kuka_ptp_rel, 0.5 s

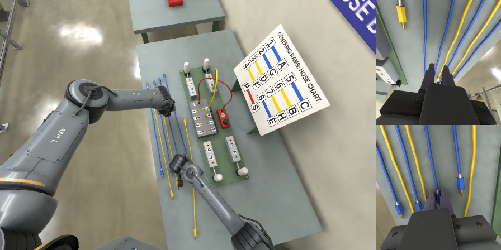R joints 11 -1 -59 70 -14 -69 41, 322 97 16, 12 8 -99, 53 -85 0, 14. L joints 70 21 -123 60 -41 -21 -13, 587 259 77, 33 20 -92, -53 85 0, 20. Torso joints 625. Base. Camera 214 16 932, 35 11 -93, 29 -96 0

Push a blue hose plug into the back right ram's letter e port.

R: PTP_REL {A1 -6.09, A2 9.30, A3 -3.46, A4 15.35, A5 0.89, A6 -4.14, A7 3.19}
R: GRIP(0.0)
L: PTP_REL {A1 -0.05, A2 -0.06, A3 0.00, A4 -0.12, A5 0.04, A6 0.04, A7 -0.03}
